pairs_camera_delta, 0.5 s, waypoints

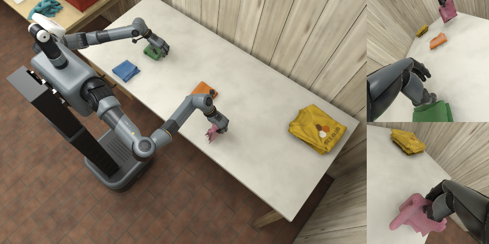R 186 19 1411, -1 40 92, 85 49 -20, 4, tips 19 42 120, 25 63 125, 6 61 125, -13 56 121. L -147 -435 1720, 15 48 86, -91 -27 31, 44, tips 17 -17 123, 26 -77 125, 6 -77 125, -15 -77 121. Base. Camera 2230, -4 -44 -90

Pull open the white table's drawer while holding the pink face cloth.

R: position x=+0 y=+0 z=+0 rotation rx=+0.1 ry=-0.1 rz=+0.1 grip=-4 thumb thumb_x=+2 thumb_y=+26 thumb_z=-13 index index_x=-2 index_y=-24 index_z=-10 middle middle_x=+0 middle_y=-13 middle_z=-6 ring ring_x=+0 ring_y=+0 ring_z=+0 | L: position x=+0 y=+0 z=+0 grip=+1 thumb thumb_x=+0 thumb_y=+0 thumb_z=+0 index index_x=+0 index_y=+0 index_z=+0 middle middle_x=+0 middle_y=-1 middle_z=+0 ring ring_x=+0 ring_y=+1 ring_z=+0 | base forward=+0 left=+0 turn_left=+0.0
